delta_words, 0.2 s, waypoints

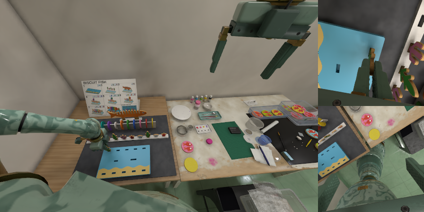R 199 125 249, 0 100 0, 96 0 -26, 110. L -321 629 272, 0 100 0, -8 0 100, 7. Base. Camera 719, 0 71 70, 100 0 0

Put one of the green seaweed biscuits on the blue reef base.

R right 0 L down 1 tipaway 0 open 11 B500500500
